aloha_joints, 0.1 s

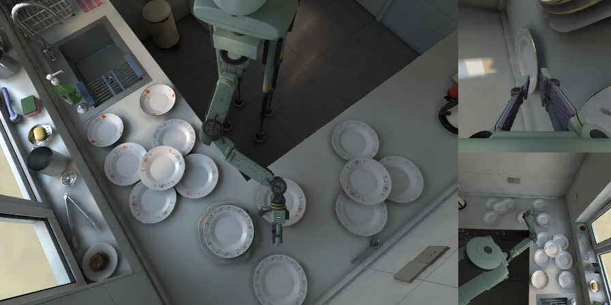R joints 1 95 -104 82 30 -56 -1, 885 452 862, 83 33 -44, -41 -16 -90, 19. Torso joints 605. Base. Camera 942 307 2053, -28 -16 -95, -37 93 -5
[0.011, 1.665, -1.820, 1.437, 0.524, -0.976, -0.017, 0.15, 0.605, 0.000, 0.000, 0.000]

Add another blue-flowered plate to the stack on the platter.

[0.000, 1.647, -1.824, 1.395, 0.498, -0.932, -0.024, 0.15, 0.605, 0.000, 0.000, 0.000]
